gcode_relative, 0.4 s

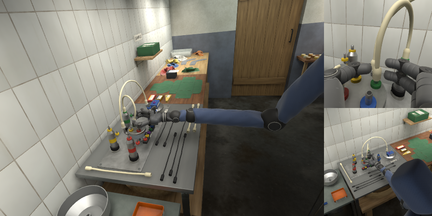R 989 -674 148, 99 -17 3, -17 -98 5, 26, tips 0 -25 158, 15 24 160, -15 24 160. Base. Camera 882 290 701, -7 -88 -47, -98 15 -12

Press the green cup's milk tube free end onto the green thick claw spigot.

G91 G1 X0.1 Y-0.2 Z0.5 A-0.4 B0.1 C0.0 S13.7
M100 (thumb) 0.0 6.9 -2.7
M100 (index) 0.0 -6.4 -2.2
M100 (middle) 0.0 -6.4 -2.2
